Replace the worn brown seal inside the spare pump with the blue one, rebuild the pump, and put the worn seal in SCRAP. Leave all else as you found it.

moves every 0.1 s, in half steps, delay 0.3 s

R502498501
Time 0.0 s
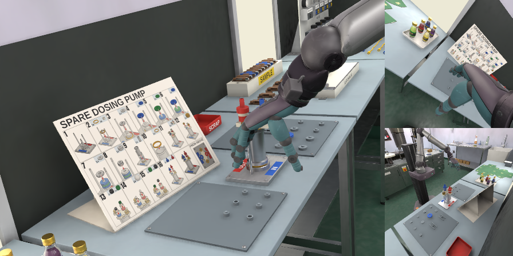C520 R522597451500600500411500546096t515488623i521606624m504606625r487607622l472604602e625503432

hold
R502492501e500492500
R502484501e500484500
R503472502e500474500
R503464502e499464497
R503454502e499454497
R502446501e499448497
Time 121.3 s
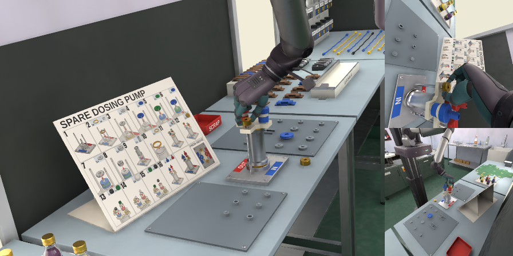C520 R523605542479587545409500457012t515528624i515565625m507545562r490543556l478542551e537495477

R499470497
R494460494t502514496
R470462488500504500500
R436474476502508501500
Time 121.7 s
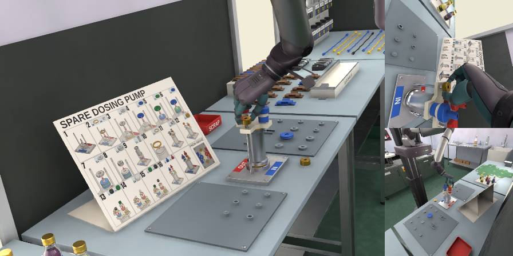C520 R522603542479587545410500457012t515528624i515565625m507545562r490543556l478542551e537493477

R402488462500510500500e519460460
R379498450500512500500
R373514449499514502500
R377538454499516502500
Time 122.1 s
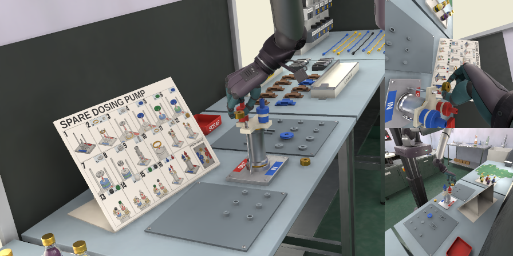C520 R514599539481587546408500460012t516528624i515565625m507545562r490543556l478542551e540486473

R400570466500514500500
R432602483500512500500e492598493
R463626496502508501500
R486640508501508503500
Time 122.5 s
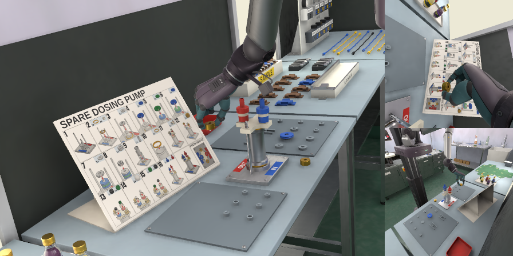C520 R494604531484587547405500468012t516528624i515565625m507545562r490543556l478542551e541487469

R498632512
R503618515499506502500
R503592511t500514496
R503566506500502500500
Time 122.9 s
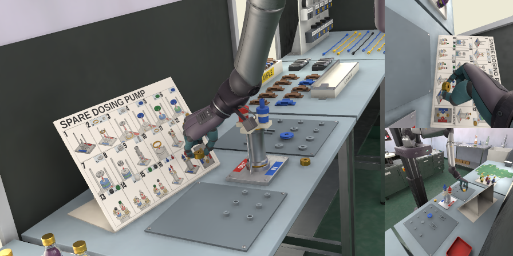C520 R489625531486587548404500472012t516528624i515565625m507545562r490543556l478542551e540507469

R504544502
R504534502
R504528502
R504524502
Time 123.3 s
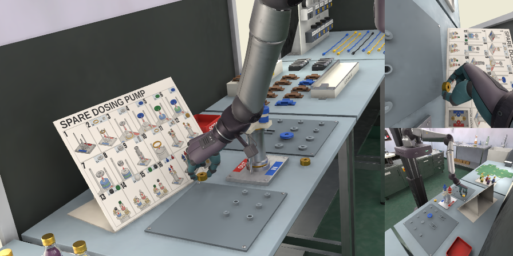C520 R489638533487587548403500474012t515528624i515565625m507545562r490543556l478542551e540519472

R502516501
hold
hold
R503500499
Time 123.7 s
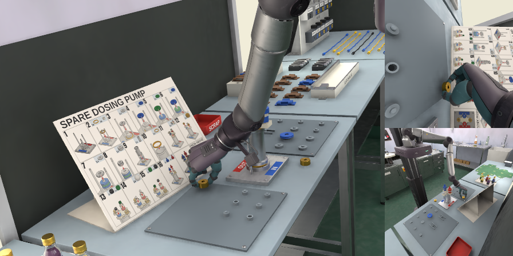C520 R489643533487587548403500474012t515528624i515565625m507545562r490543556l478542551e541523473

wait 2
Rt501510498i502490498
Rt500503499i500497499
R502500501t500499500i500501500
Rt500497500i500504500
Rt500495500i500506500m500500501r500500501
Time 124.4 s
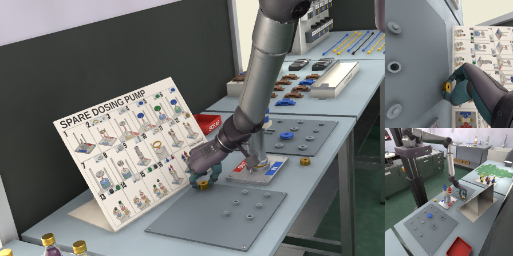C520 R489643533487587548403500474012t515528624i515565625m507545562r490543556l478542551e541524473

Rt500493500i500508500m500499505r500497503l500500503
Rt501493500i500508500m500498507r500498506l501498505
Rt501494500i500506500m500498507r500499504l501497506
Rm500500506r500500503l500499503
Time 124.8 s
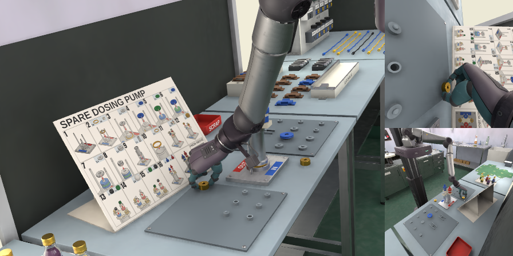C520 R489643533487587548403500474016t514525624i515568625m507545562r490543556l478542551e541524473

Rm499501505r500500502l500500502
R502496501t501504500i501498500r500500504l501499503
R502484501t501511499i501491499m500501499r500500502l501499501
R502470501t502516498i502486498m500500497r500501498l500500498
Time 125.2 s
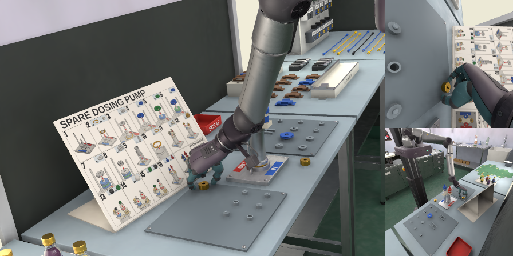C520 R489643533487587548403500474026t514518624i515575625m507542571r490540562l478540557e541524473

R504454500497504501500t501513498i501487498m500500497r500500497l501500497
R508442502494510499500t499486501i499513501m500500502r500500502l500500502
R513420505488522498500t499469502i499529502m500500502r500499503l500500502
R518398510481534497500t499463501i499535501m500500502r500500502l500500502
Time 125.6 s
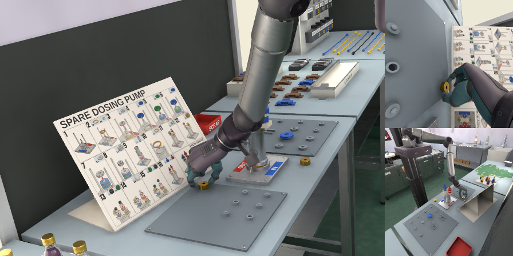C520 R489640533487587548403500474009t516530623i516565624m506543571r490541563l479539557e540520473

R525378513474544497500t500471498i500526498m500500502r500500502l500500501
R533364515470552497500t500484498i500514498r500500501
R541360520468556501500m500500501
R554362527467556502500e522328569
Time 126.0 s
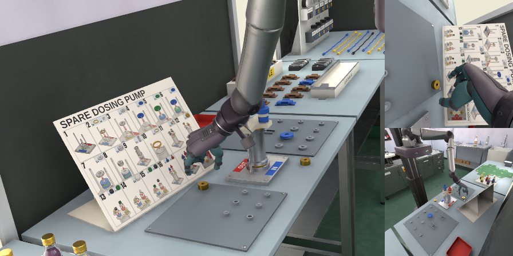C520 R491628533494590543401499486056t515499625i515596626m506543573r490540565l479539559e537502475

R570372538466554504500e532340579
R586386547467550507500e540356594
R601404557468544508500e544376608
R611424563472538510500e546398616
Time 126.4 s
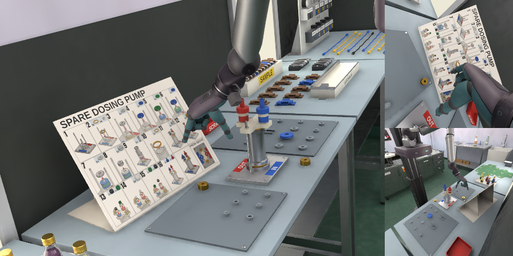C520 R498606536504596527401499517072t515488623i515605624m506543574r490540566l478539560e540474486

R615446565476532510500e544424615
R610462562480524507500e539448608
R590476549485518508500e532466588
R567484536490512506500
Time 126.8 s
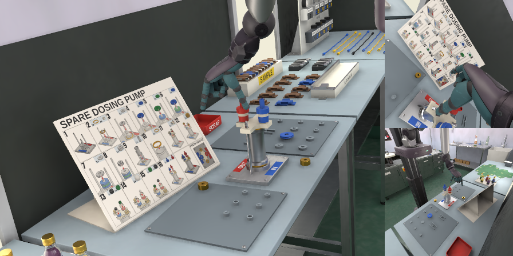C520 R513591545503600509409499540072t515488623i515605624m506543574r490540566l478539560e546456503

R541492520
hold
hold
R504498502
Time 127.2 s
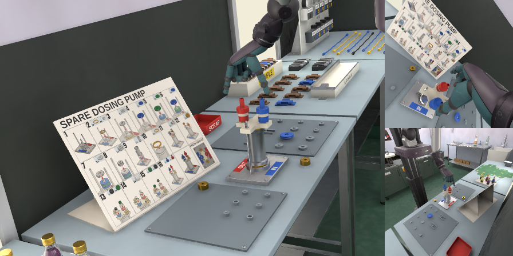C520 R527587552500600501413499549072t515488623i515605624m506543574r490540566l478539560e551452515

hold
hold
Ri501500500m500500501
Ri503500500m499501513
Ri506501500m499517537
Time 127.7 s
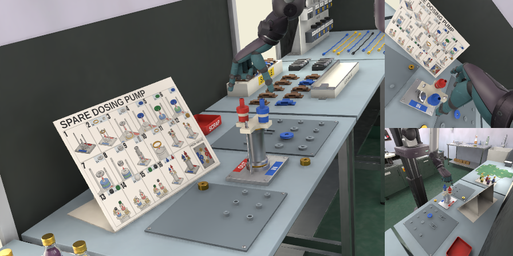C520 R528587553499600500413499550072t515488623i515605624m506543574r490540566l478539560e551452516

Ri507501500m499541546
Rm501553533
Rm501544513
Rm501526501
hold
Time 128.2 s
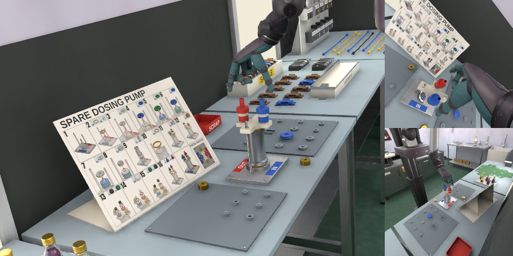C520 R528587553499600500413499550086t515488623i522606624m505570620r490540566l478539560e551452516

Rm500504500
hold
hold
hold
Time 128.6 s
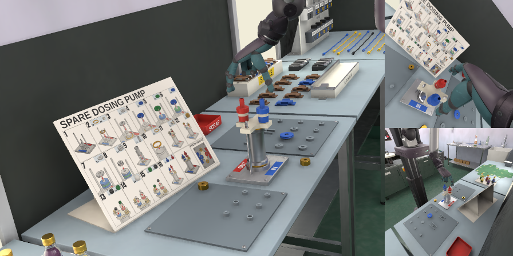C520 R528587553500600500413499550096t515488623i523606624m506606625r490540566l478539560e551452516

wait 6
R504518500e480520507
R504538500e467540510
R504556500e460558510
R503562499e464564508
R503552499e472556505
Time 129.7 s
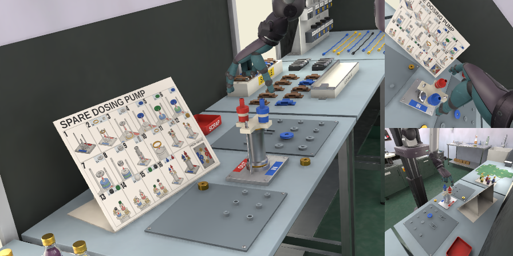C520 R529588553500600500413500550096t515488623i523606624m506606626r490540566l478539560e551452516

R504540500t500510502i500492502m500494500e479542505
R504528502i500486502m500488500e485532503
R504522502t500508501i500492501m500489500e489526503
R502514501t500501500i500501500m500501500e493516501
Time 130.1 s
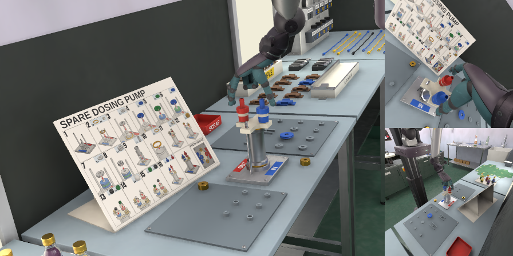C520 R528597553500600500413500550096t515488623i523606624m506606626r490540566l478539560e545461517

Rt500506501i500501500m500502500e496510500
R503504499t500513502i500495501m500498500r500500497l501500498
Rt500520502i500491501m500492500l501500497
Rt500519502i500491502m500491500r500500497
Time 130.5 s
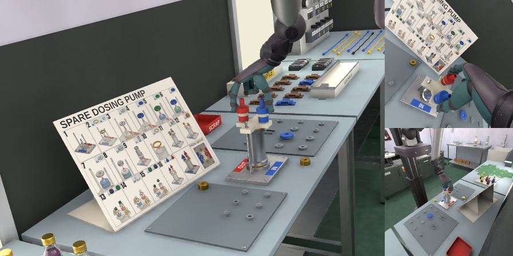C520 R529601553500600500413499550089t515495624i524599625m506599626r490540566l478539560e543466518

Rt501520501i499490501m500491500r500500497l501500497
Rr500500497
Ri499490501r500500497l500500498
Rm501491500r500500497l500500498
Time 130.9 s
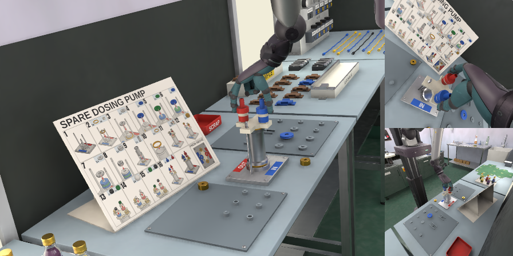C520 R529601553500600500413500550085t515497625i524598626m506598625r490540563l479539557e542466517

Rt500520501l500500498
Rr500501498l500501498
hold
Rl500501499
Rr499501499l500501499
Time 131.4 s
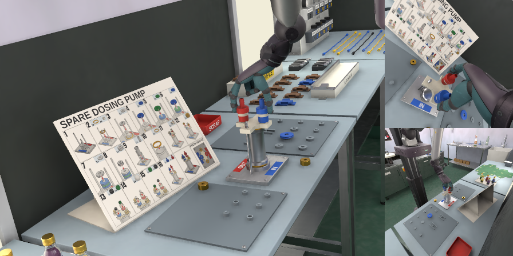C520 R529601553500600500413500550085t515497625i524597625m506597625r490540558l479540553e543466517

R502492501l500501499
R502482501r500501499l500501499
R502464501r500502499
R502444501
R501432498
R495428493500498500500i498490501
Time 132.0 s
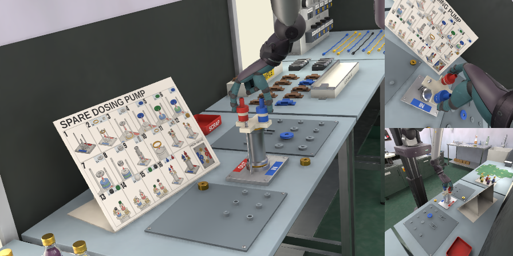C520 R529599553500600500413500550085t515497625i524597625m506597625r490542556l478542551e543464517

R472444471500490500500
R448464444500482500500t501519501
R425484420500476500500e503484445
R410494406500472500500e495496438
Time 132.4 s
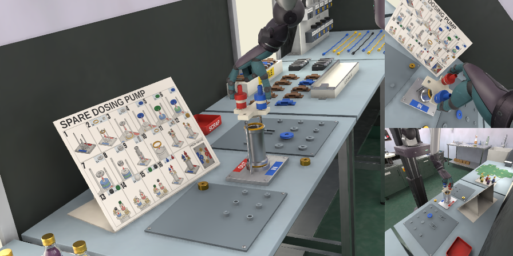C520 R528590552500600500413500550085t515498625i524597625m506597625r490543556l478542551e547456516

R402498396500470500500e492502439
R401498394499470502500e493504446
R401502394499468502500e490512451
R401510394499468502500
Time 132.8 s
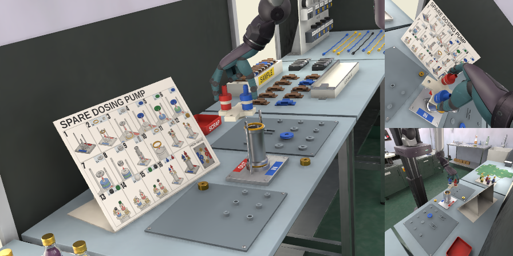C520 R513587538500600500407500536085t515498625i524597625m506597625r490543556l478542551e549452506

R405528398500472500500
R410550406500474500500
R425580420500480500500
R440604435499484502500
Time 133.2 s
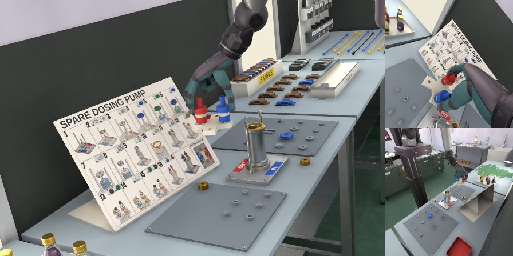C520 R497589521500600500402500519085t515498625i524597625m506597625r490543556l478542551e547455499

R459624455
R472632469
R485624478
R492606486500500500500e479608480
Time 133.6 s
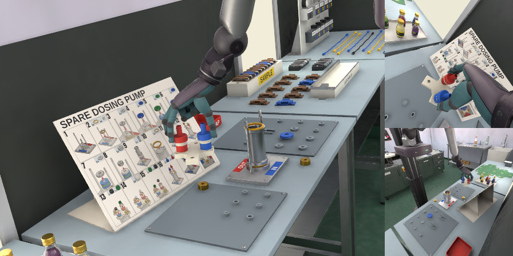C520 R486602510500600500400500510085t515498625i524597625m506597625r490543556l478542551e541465495

R496578491e487584486
R498554495e493560487
R499538497
R502530501
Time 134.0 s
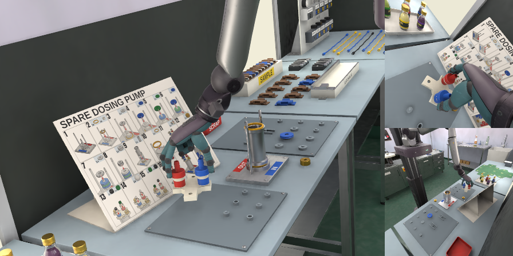C520 R483622506500600500400500509085t515498625i524597625m506597625r490543556l478542551e536485491

R502524501
R504522502t500519501
R502514501
hold
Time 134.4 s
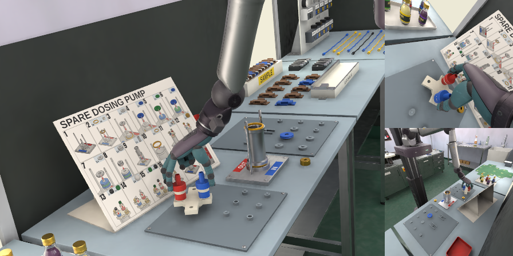C520 R483629506500600500400500509085t515498625i524597625m506597625r490543556l478542551e535493490

hold
hold
hold
hold
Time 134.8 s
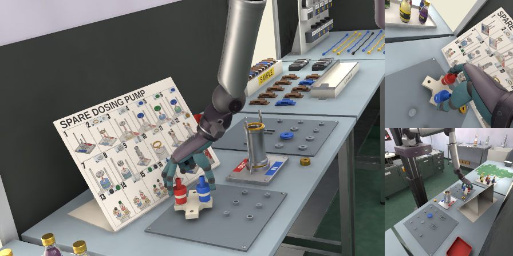C520 R483631506500600500400500509085t515497625i524597625m506597625r490543556l478542551e535496490

hold
Rt500510501i499495501m501496500
Rt500501500i500500501m500500501
Rt500498500i500502500m500502500
Rt500496500i500504500m500504500
Rt500492499i500507499m500508500r500499502l500499501
Ri500507499r500497503l501497503
R502496501i500503499r500498506l501498505
Rr500499504l500499503
Rl500500502
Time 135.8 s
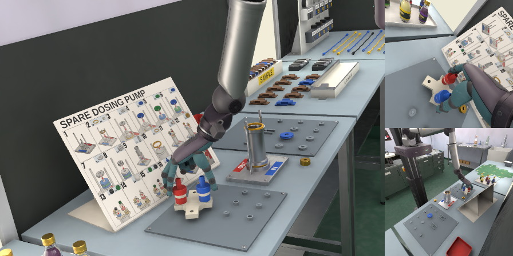C520 R483631506500600500400500509096t515490624i524604625m506605626r490542557l478541552e535497490

Rr500500502l500501503
R502490501
R502480501r500500502l501500502
R503460499r500500502l500500501
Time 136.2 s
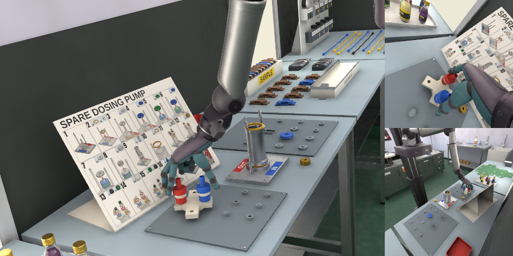C520 R483631506500600500400500509096t515488623i524603625m506607626r490540562l478539556e534496490

R504440500r500500502l500500501
R505424503r500500502l500500501
R510416508
R521408520t500517501i500489500m501488499
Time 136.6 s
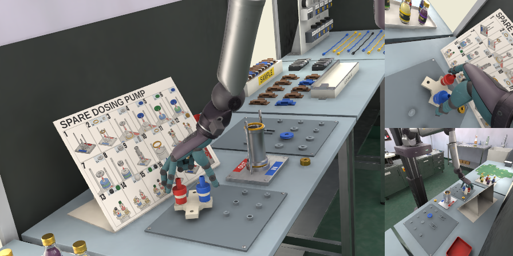C520 R483628506500600500400500509096t515487623i524603625m506607626r490540564l478540559e535492490

R537400536
R555400553500498500500t500514501i500490500m500489500e527398547
R570408568500496500500m500494500e530404562
R583426582500494500500i500496500m500495500e531420576
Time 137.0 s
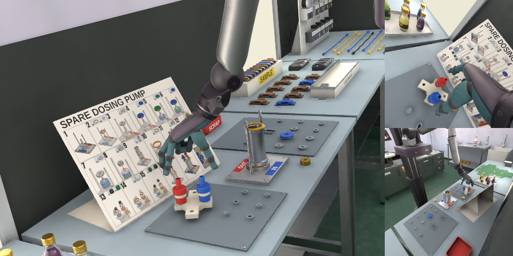C520 R484614507500600500400500509086t515497624i524596626m506600625r490540566l478539559e537477493

R592448591498492499500t500502500i500501500m500499500e529440589
R598470597498488499500t500507500i500499500m500499500r500500499l501500499
R600486600498488499500t500499500i500501500r500500501l501500500
R604498602500486500500t500505500i500496500m500495500r500500499l500500499
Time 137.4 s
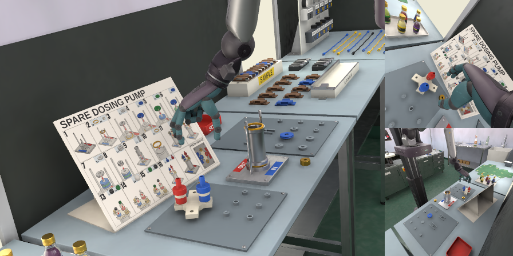C520 R495600518500600500400500507070t515506625i524590626m506591625r490540566l478539559e542464504

R604504602500486500500t500496499i500498499m500498500r500500501l500500501
R601506598500486500500e520512593
R595506593498488499500t500496500i500501500e521514587
R582506579498490499500
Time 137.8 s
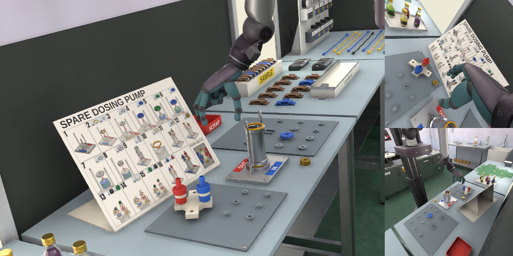C520 R510598535500600500400500500064t515509625i524588626m506588625r490540566l479540559e545461520

R564504562498492499500
R544502540
hold
R511500508
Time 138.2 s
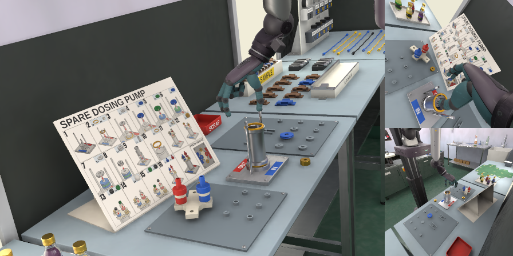C520 R525599549500600500400500493069t515505625i524589625m506588625r490540567l479539560e549463532

hold
hold
hold
R502522501
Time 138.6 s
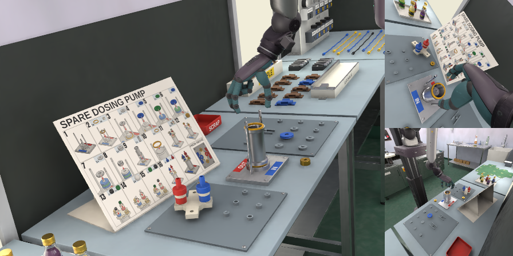C520 R529599553500600499400500491068t515505625i524589625m506588625r490540567l479539560e550464535

R502548501
R502570501
R502578501
R503570499
R503554499t500505500i500494500m500494500
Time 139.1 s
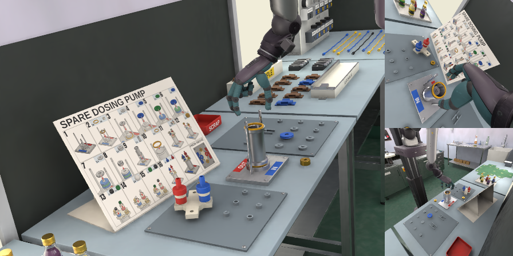C520 R529604553500600499400500492068t515505625i524589625m506588625r490540567l479539560e548469536

R503540499t500511500i500488500m500488500
R503528499t500511500i500488500m500488500
R503518499t500510500i500488500m500488500
Rt500502500i500499500m500499500r500500499
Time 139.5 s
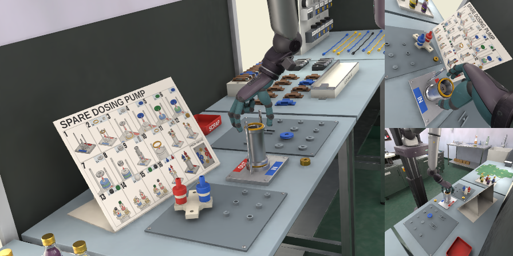C520 R528615553500600499400500492062t515508625i524585625m506585625r490540567l479539560e545479539

Rt501513498i499496499m500496498r500500497l500500498
Rt501524495i498491498m500492497
Rt502526494i498488498m500489497r500500497l501500497
Rt502527493i498483497m499484496r500500497
